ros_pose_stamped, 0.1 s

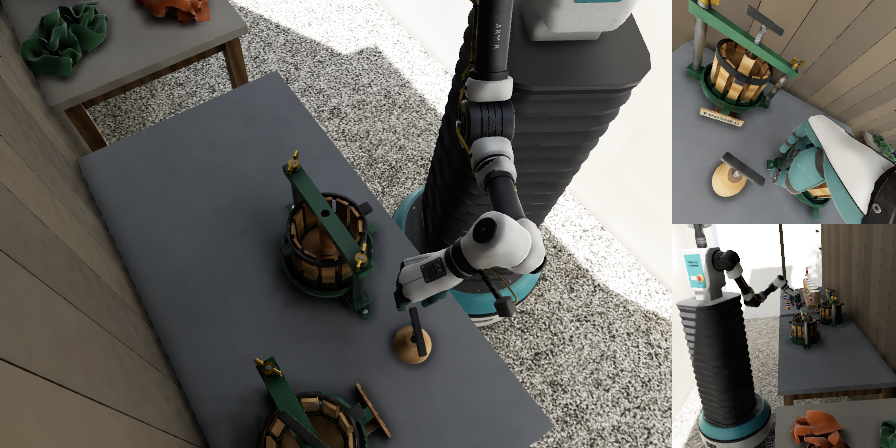R 517 -330 195, 0 -6 -100, 20 -98 6, 15, tips 15 25 125, 15 67 125, 6 44 75, -10 41 66, -21 39 60. Base. Camera 846 -474 1104, -48 0 -87, 2 100 -1
pose: {position: {x: 0.5166, y: -0.3297, z: 0.1945}, orientation: {x: 0.994, y: 0.101, z: -0.002, w: 0.029}}
gripper: {position: 0.0149}
thumb: {thumb_x: 0.0153, thumb_y: 0.0255, thumb_z: 0.1247}
index: {index_x: 0.0152, index_y: 0.0670, index_z: 0.1255}
middle: {middle_x: 0.0064, middle_y: 0.0437, middle_z: 0.0747}
ring: {ring_x: -0.0095, ring_y: 0.0407, ring_z: 0.0660}
little: {little_x: -0.0215, little_y: 0.0393, little_z: 0.0597}
base: {forward: 0.0000, left: 0.0000, turn_left: 0.000}

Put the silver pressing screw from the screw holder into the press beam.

pose: {position: {x: 0.5361, y: -0.3172, z: 0.1546}, orientation: {x: 0.998, y: 0.061, z: 0.000, w: 0.034}}
gripper: {position: 0.0148}
thumb: {thumb_x: 0.0151, thumb_y: 0.0256, thumb_z: 0.1247}
index: {index_x: 0.0156, index_y: 0.0674, index_z: 0.1257}
middle: {middle_x: 0.0063, middle_y: 0.0437, middle_z: 0.0748}
ring: {ring_x: -0.0095, ring_y: 0.0407, ring_z: 0.0661}
little: {little_x: -0.0213, little_y: 0.0387, little_z: 0.0591}
base: {forward: 0.0000, left: 0.0002, turn_left: 0.000}
